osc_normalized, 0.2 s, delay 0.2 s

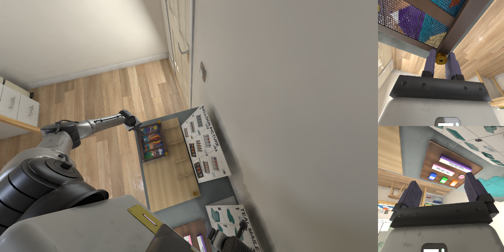R 74 -210 1077, -20 7 -98, -7 -100 -6, 94. L 286 534 877, 0 0 -100, -93 38 0, 24. Base. Camera 207 31 1796, 30 20 -93, 56 -83 0

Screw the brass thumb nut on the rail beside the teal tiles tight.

[0.000, 0.000, 0.000, 0.000, 0.000, 0.000, -1.00, 0.000, 0.000, 0.000, 0.000, 0.000, 0.000, 0.23, 0.000, 0.000, 0.000]
